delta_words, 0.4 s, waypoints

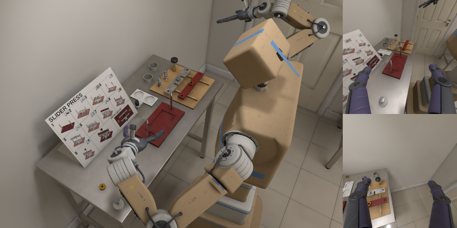R 302 804 1360, -58 51 63, 74 2 67, 126, tips 0 -74 146, 0 74 147. L -108 904 688, 24 42 88, 97 -8 -22, 126, tips 0 75 146, 0 -74 147. Base. Camera 1200, 0 76 65, 100 0 0

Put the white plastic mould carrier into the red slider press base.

R down 1 away 2 L away 2 tipaway 0 B567414532
